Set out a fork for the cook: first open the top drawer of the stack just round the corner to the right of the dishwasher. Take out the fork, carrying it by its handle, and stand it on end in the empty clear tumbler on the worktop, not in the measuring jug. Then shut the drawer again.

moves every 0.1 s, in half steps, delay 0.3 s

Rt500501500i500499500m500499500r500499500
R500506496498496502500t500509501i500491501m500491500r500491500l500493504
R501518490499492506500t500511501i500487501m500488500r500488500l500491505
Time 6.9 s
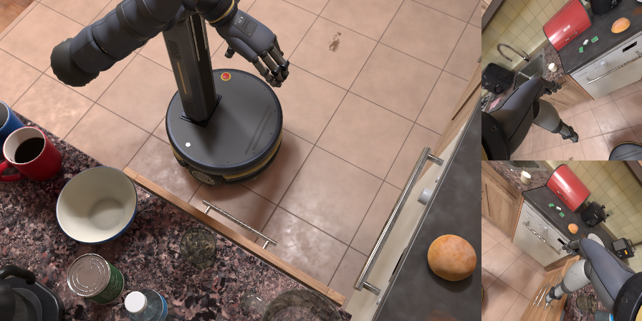C565 R499689390500600500591500459096t515488623i521606624m504606625r487607622l472604602e410684387 L557683455500600500409500541096t515512623i521394624m504394625r487393622l472396602e561652540

R500534482497486512500t500515501i500486501m500488500r500488500l501491504
R502548474494480519500t500513500i500488500m500488500r500488500l501490504
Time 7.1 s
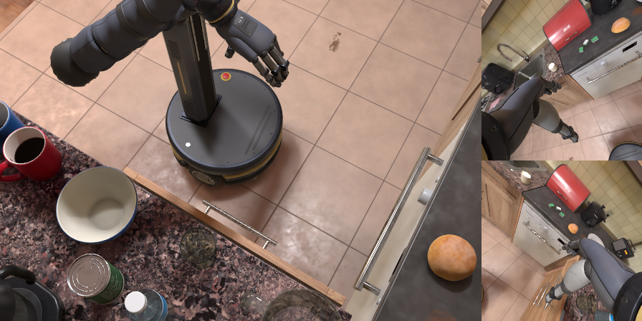C565 R499690390500600500591500460096t515489623i521604625m504606625r487606622l472604602e410684387 L556683455500600500409500541096t515512623i521394624m504394625r487393622l472396602e561652540

R501558470492476521500t500513500i500489500m500488500r500488500l500492503
R501562468492474523500t500513500i500489500m500488500r500488500l500487502
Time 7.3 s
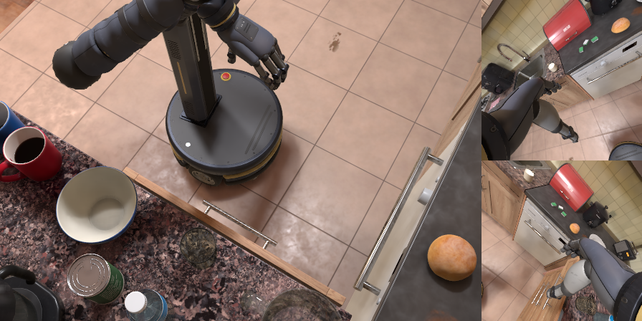C565 R499692388497600499593503463083t515497624i521595625m504597625r488597622l472597606e410686387 L556683455500600500409500541096t515512623i521394624m504394625r487393622l472396602e561652540

R501564468492474523500t500511500i500490500m500488500r500488500l500487500
R501566468492474523500t500504500i500495500m500495500r500495500
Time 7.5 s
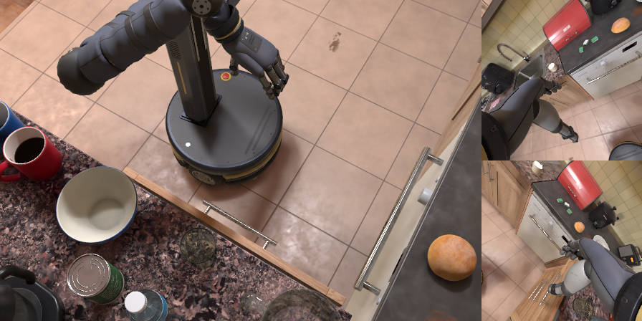C565 R498698385489599496595509471068t515506624i521587626m504590625r488590622l473592608e412688385 L556683455500600500409500541096t515512623i521394624m504394625r487393622l472396602e561652540

R499564468492472523500t500502500i500496500m500495500r500495500l500498499
R499564468492472525500t500499500i500499500m500499500l500500501
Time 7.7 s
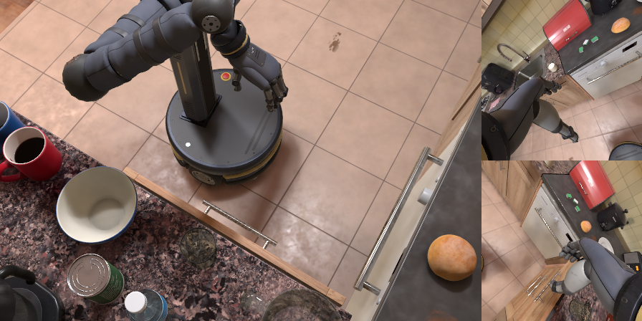C565 R498705381481598492597517480053t515513624i521581626m504582625r488582622l473584610e414691383 L557683455500600500409500541096t515512623i521394624m504394625r487393622l472396602e561652540

R501566468492472525500t500507499i500495499m500497499l500500501
R501566466492474523500t500502500i500499500m500499500l500499500
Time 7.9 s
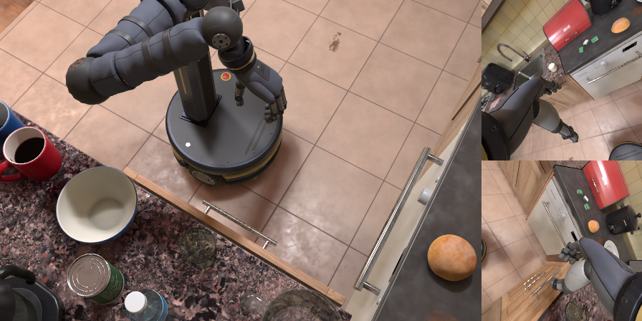C565 R498712377474596487596525489046t515516624i521577626m504578625r488578622l473578609e415692382 L557683455500600500409500541096t515512623i521394624m504394625r487393622l472396602e561652540

R499566468492474523500t500506499i500496499m500498499
R497566470492472523500t500498500i500502500m500500501
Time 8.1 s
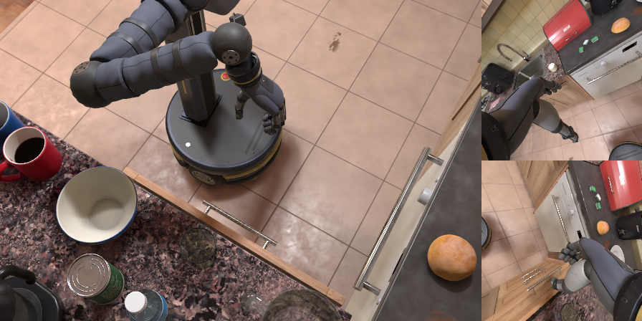C565 R497719373467592481594534499045t515516624i521576626m504577625r488576622l472579609e417694381 L556683455500600500409500541096t515512623i521394624m504394625r487393622l472396602e561652540

R497566470492472523500
R497566470492474523500
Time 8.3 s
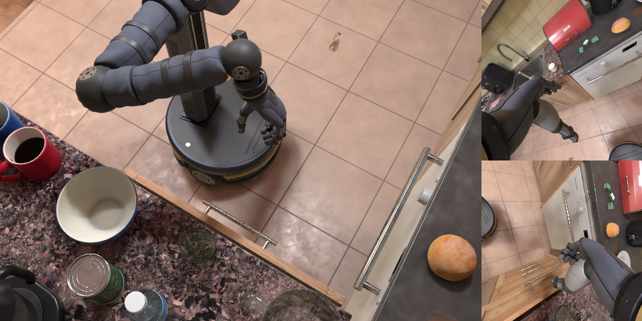C565 R497726369461589475591542507040t515520624i521574625m504576625r488576622l472578609e419696379 L557683455500600500409500541096t515512623i521394624m504394625r487393622l472396602e561652540

R497568472492472523500
R496570474492472523500
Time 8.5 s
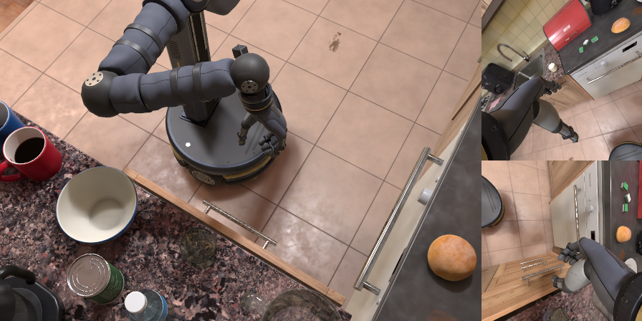C565 R497733366456584468585550515039t515520624i521574625m504575625r488576622l472577609e421698378 L557683455500600500409500541096t515512623i521394624m504394625r487393622l472396602e561652540

R494570476492474523500
R494570476492474523500
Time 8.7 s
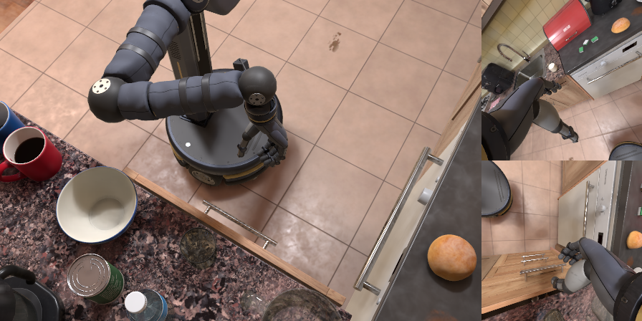C565 R496741362453579462579558522042t515518624i521575625m504576626r488576622l472577609e424702377 L557683455500600500409500541096t515512623i521394624m504394625r487393622l472396602e561652540

R494572476492472523500
R492572479492472523500
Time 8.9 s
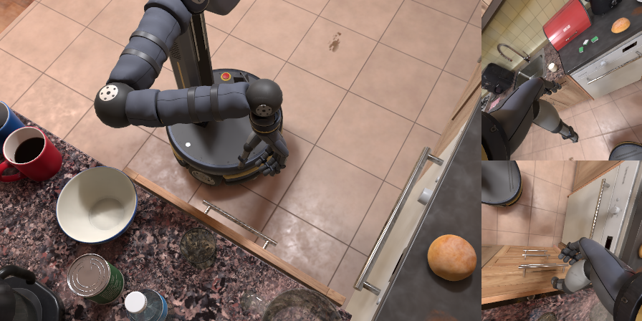C565 R496748359450574454571565528042t515518624i521575625m504576626r488576622l472577609e426706376 L557683455500600500409500541096t515512623i521394624m504394625r487393622l472396602e561652540

R492572481492472523500
R490574481492472523500
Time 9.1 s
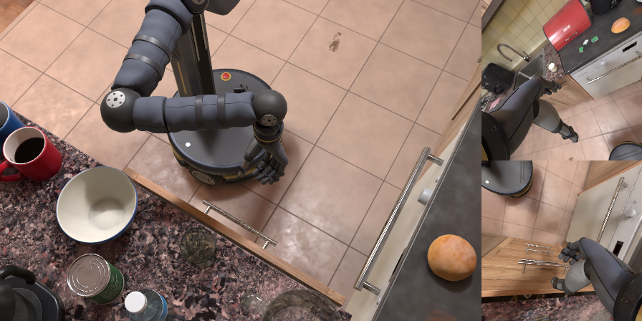C565 R495756356449568447562572533042t515518624i521575625m504576626r488576622l472577609e428710375 L557683455500600500409500541096t515512623i521394624m504394625r487393622l472396602e561652540

R490572483492474523500
R489568485492476521500
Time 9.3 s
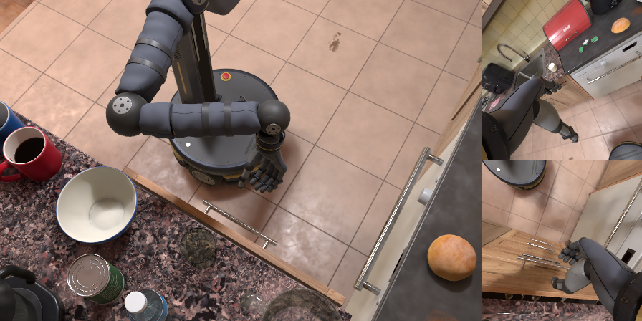C565 R494764353449562440551578537042t515518624i521575625m504576626r488576622l472577609e430714375 L557683455500600500409500541096t515512623i521394624m504394625r487393622l472396602e561652540

R491556489494480517500
R493538493497486512500
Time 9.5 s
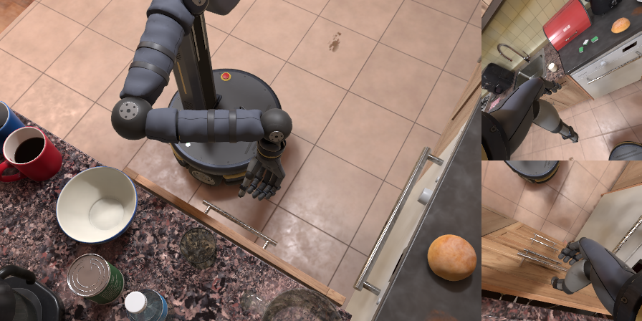C565 R493772351450555433540583539042t515518624i521575625m504576626r488576622l472577609e432718375 L557683455500600500409500541096t515512623i521394624m504394625r487393622l472396602e561652540

R496520496499492506500
hold
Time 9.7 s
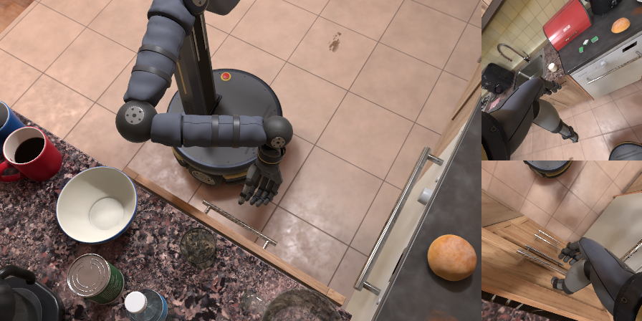C565 R492779349452550427530587540042t515518624i521575625m504576626r488576622l472577609e433721375 L557683455500600500409500541096t515512623i521394624m504394625r487393622l472396602e561652540

hold
hold
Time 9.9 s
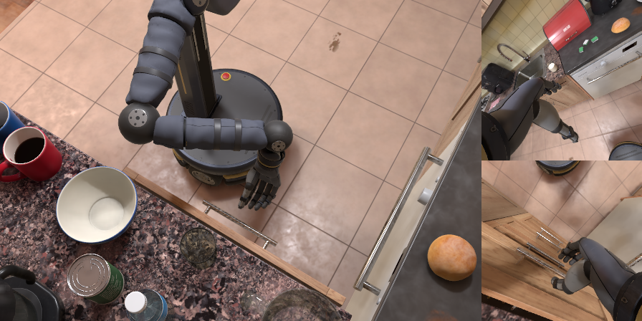C565 R491782348454547425525588540042t515518624i521575625m504576626r488576622l472577609e434724375 L557683455500600500409500541096t515512623i521394624m504394625r487393622l472396602e561652540

hold
R493510485t500504500i500496500m500494499r500495500l500495500
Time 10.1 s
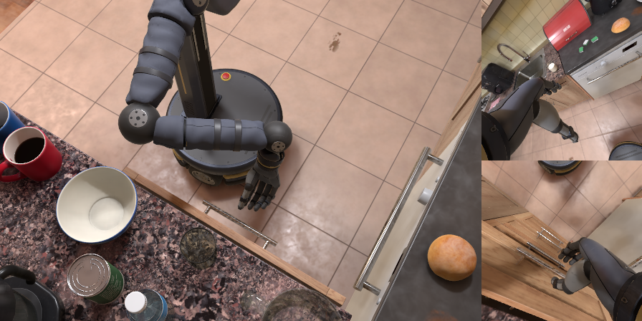C565 R491782348454547424524588540042t515518624i521575625m504576626r488576622l472577609e434724375 L557683455500600500409500541096t515512623i521394624m504394625r487393622l472396602e561652540

R485520469
R480526462i500496500m500494499r500495500l500495500
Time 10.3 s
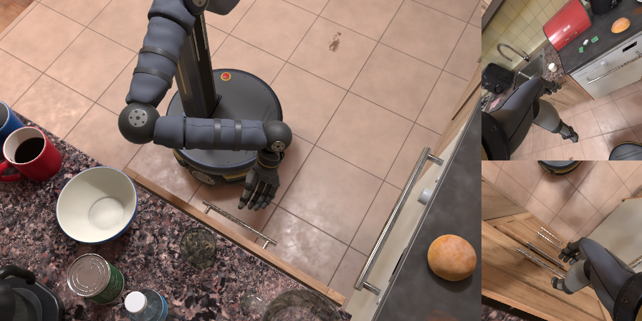C565 R491782348454547425524588540042t515518624i521575625m504576626r488576622l472577609e434724375 L557683455500600500409500541096t515512623i521394624m504394625r487393622l472396602e561652540

R480528460t500504500i500496500m500495500r500495500l500495500
R483522467500498500500i500496500m500496500r500495500l500495500
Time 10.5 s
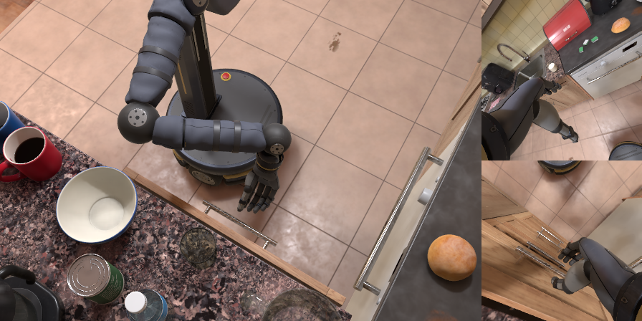C565 R490784346454547425524588540039t515520624i521574625m504573625r488573622l472575609e433724375 L557683455500600500409500541096t515512623i521394624m504394625r487393622l472396602e561652540

R488514479t500503500i500496500m500496500r500495500l500495500
R493506491t500503500i500496500m500495500r500495500l500495500
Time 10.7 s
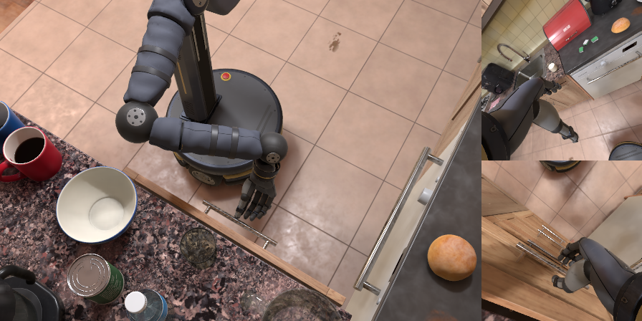C565 R488787342454547425524588540034t515522624i521571625m504570625r488571622l472572609e432723375 L557683455500600500409500541096t515512623i521394624m504394625r487393622l472396602e561652540

R498502498t500503500i500496500r500495500l500495500
Rt500503500i500496500m500496500r500495500l500495500
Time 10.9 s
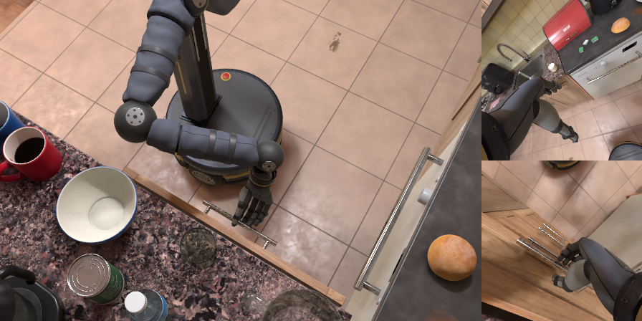C565 R486789338454547424524588540029t515524624i521569625m504567625r488567622l472569609e432722375 L557683455500600500409500541096t515512623i521394624m504394625r487393622l472396602e561652540

Rt500504500i500496500m500495500r500494500l500495500
Rt500504500i500496500r500499500l500495500
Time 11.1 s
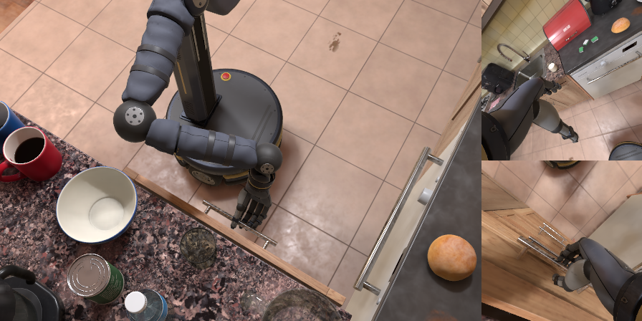C565 R486790338455547424524588540025t515525624i521566625m504564625r488564622l472566609e431722375 L557683455500600500409500541096t515512623i521394624m504394625r487393622l472396602e561652540

Rt500504500i500496500m500495500l500495500
Rt500504500i500496500m499500500l501495500
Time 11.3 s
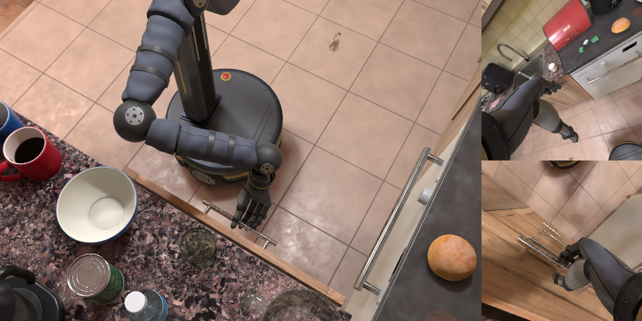C565 R486790338455547424524588540021t515527624i521564625m504562625r487562622l472563609e431722375 L557683455500600500409500541096t515512623i521394624m504394625r487393622l472396602e561652540

Rt500504500i500496500m500500499l501495500
Rt499504500i500497500m500501499l501500500
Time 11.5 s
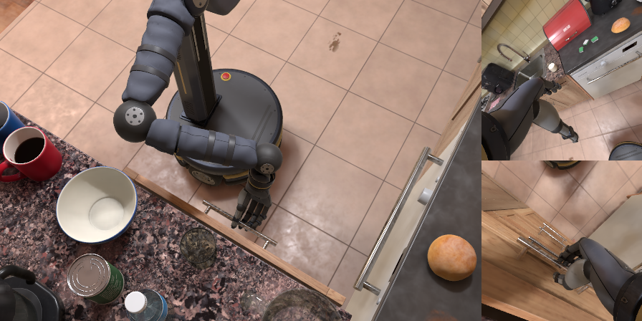C565 R486790338455547424524588541016t515530624i521561625m504560625r487561622l472560609e431722375 L557683455500600500409500541096t515512623i521394624m504394625r487393622l472396602e561652540

Rt499504500i500501500
Rt500504500
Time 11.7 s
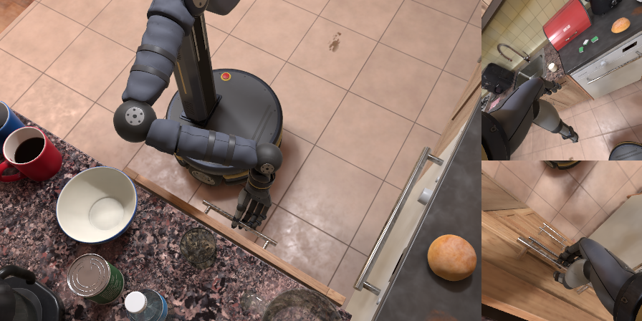C565 R486790338455547424524588541013t516532624i521560625m504559626r487562622l472558609e431722375 L557683455500600500409500541096t515512623i521394624m504394625r487393622l472396602e561652540

Rt500504500
Rt500504500
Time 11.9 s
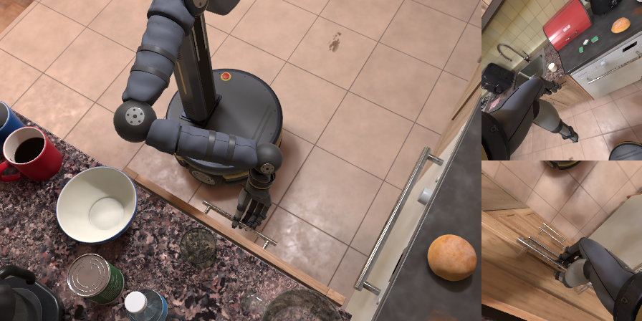C565 R486790338455547424524588541010t515534624i521559626m504560625r487562622l472558610e431722375 L557683455500600500409500541096t515512623i521394624m504394625r487393622l472396602e561652540

Rt500504500
Rt500502500
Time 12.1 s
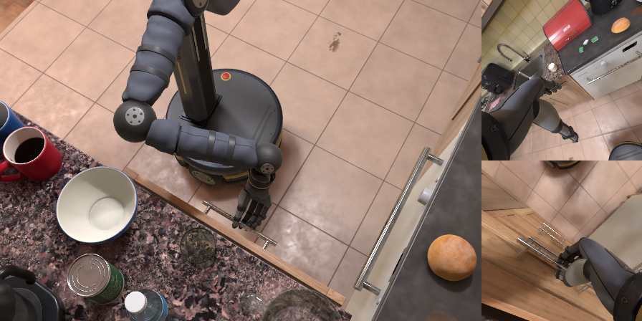C565 R486790338455547424524588540009t515537624i521561626m504561625r487562622l473559609e431722375 L557683455500600500409500541096t515512623i521394624m504394625r487393622l472396602e561652540

Rt501510496i500494498m500497499r500497499l500499500
Rt502520491i499488496m500494498r500496498l500498499
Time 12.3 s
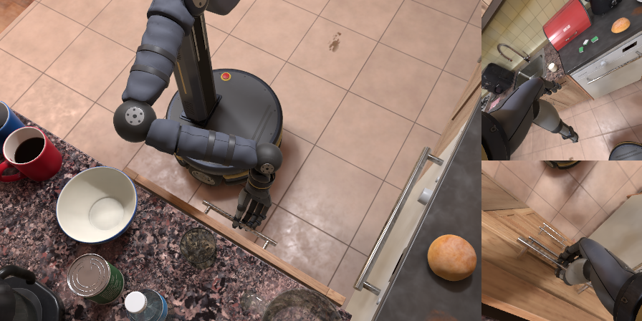C565 R486790338455547424524588540007t515538624i521561626m504561625r487562622l472559610e431722375 L557683455500600500409500541096t515512623i521394624m504394625r487393622l472396602e561652540

Rt504528486i499483494m501491497r501494498l500497499
Ri499485494m501492497l501497499
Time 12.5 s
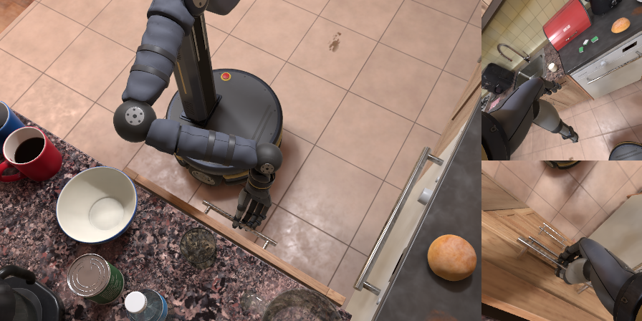C565 R486790338455547424524588540007t515539625i521561626m504561625r487562622l472559610e431722375 L557683455500600500409500541096t515512623i521394624m504394625r487393622l472396602e561652540

Rr501496499
hold
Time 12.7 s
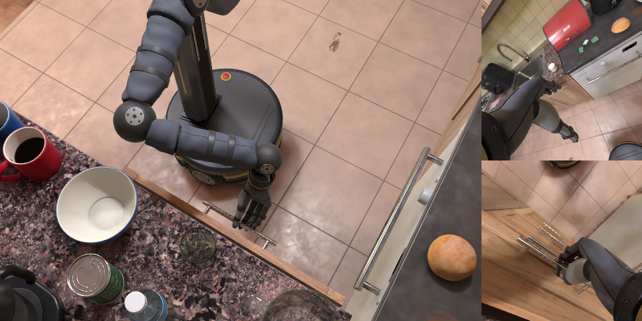C565 R486790337455547424524588540003t515541623i521558625m504559625r487561622l472558609e431722375 L557683455500600500409500541096t515512623i521394624m504394625r487393622l472396602e561652540

Ri499486494l500499500
R503498508
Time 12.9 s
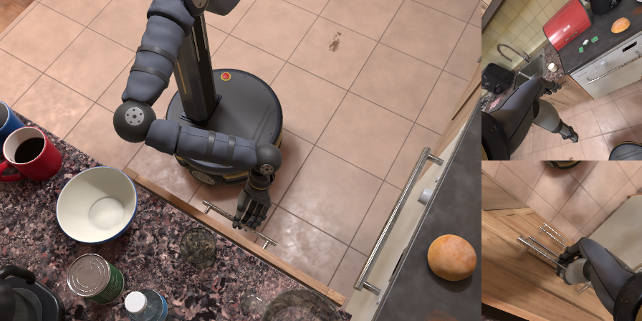C565 R486790337455547424524588541002t515541623i521557625m504558625r488560622l472558609e431722375 L557683454500600500409500541096t515512623i521394624m504394625r487393622l472396602e561652540

R507498515
R517498529502502498500
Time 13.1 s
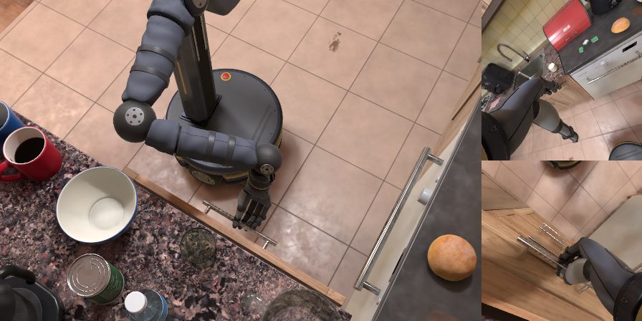C565 R486790337455547424524588541002t515541623i521557625m505558625r488561622l472558609e431722375 L557683455500600500409500541096t515512623i521394624m504394625r487393622l472396602e561652540

R524498540
R531498555504502498500
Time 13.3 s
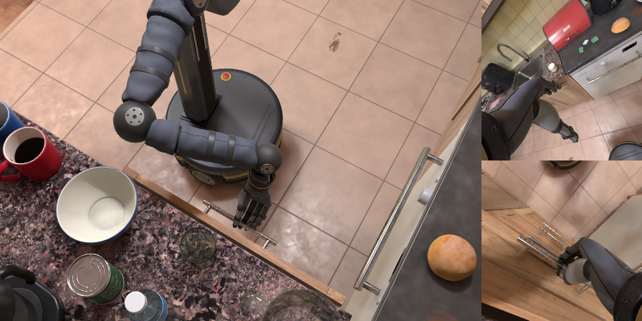C565 R486790338455547424524588541002t515541623i520557625m505558625r488561622l472558609e431722375 L556683454500600500409500541096t515512623i521394624m504394625r487393622l472396602e561652540

R539498567504502498500
R548498580504500496500
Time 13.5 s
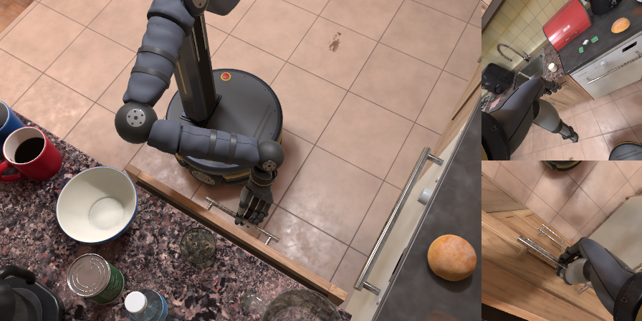C565 R488790341455548425524588541002t515541623i520557625m505558625r488561622l472558609e432723376 L556683454500600500409500541096t515512623i521394624m504394625r487393622l472396602e561652540

R553498589506500495500
R557498597506502495500
